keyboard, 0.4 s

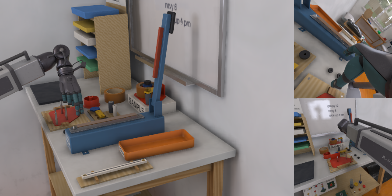R -310 558 1412, 0 100 0, 41 0 -91, 93, tips 15 -9 122, 24 102 120, 6 103 123, -9 31 78, -18 32 70. Base. Camera 1444, -1 35 94, 100 4 0

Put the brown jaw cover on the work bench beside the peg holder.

> d45 r14 s33 x27 thumb 0 14 0 index 0 -12 2 middle 0 -14 0
